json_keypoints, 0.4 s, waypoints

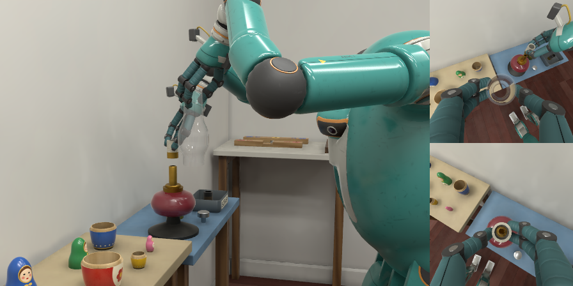R 546 -81 240, 44 19 -88, 42 -91 1, 21, tips 0 -20 145, 12 18 146, -12 18 146. L 460 116 371, 45 -29 -84, -54 -84 0, 34, tips 0 26 145, 12 -24 146, -12 -26 146. Base. Camera 286 1242 441, 11 -98 -15, -99 -11 0
{"right": {"points": [493.9, -103.2, 345.8, 537.6, -62.0, 239.9, 554.6, -99.3, 240.4], "thumb": [0.0, -20.1, 144.6], "index": [11.5, 17.7, 146.0], "middle": [-11.5, 18.3, 146.0]}, "left": {"points": [405.3, 151.5, 472.1, 445.1, 93.4, 371.2, 474.3, 139.3, 370.9], "thumb": [0.0, 26.5, 145.1], "index": [11.5, -24.4, 146.4], "middle": [-11.5, -25.7, 146.5]}, "base": [0.0, 0.0, 0.000]}

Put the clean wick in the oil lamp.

{"right": {"points": [494.1, -103.7, 339.7, 540.2, -68.2, 234.0, 551.3, -91.9, 234.1], "thumb": [0.0, -2.4, 137.5], "index": [11.5, 4.0, 141.2], "middle": [-11.5, 4.8, 141.5]}, "left": {"points": [405.1, 151.2, 472.6, 449.0, 99.2, 371.8, 470.3, 132.7, 371.6], "thumb": [0.0, 7.2, 139.0], "index": [11.5, -8.4, 141.4], "middle": [-11.5, -10.0, 141.9]}, "base": [0.0, -0.1, 0.000]}
